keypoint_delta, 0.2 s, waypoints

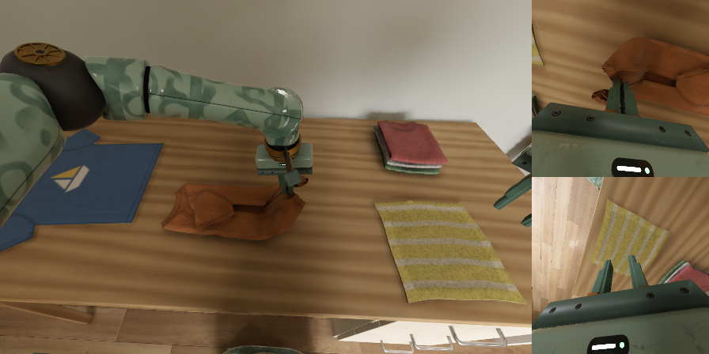R 404 307 189, -1 100 -1, -58 0 81, 28. L 51 422 321, 14 99 -1, -99 14 9, 4. Base. Head 3 50. Camera 1358, 0 77 64, 100 0 0

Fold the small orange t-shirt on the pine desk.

R500500500500500500500500500 L463477504510500499509498499 B500500500 E500500
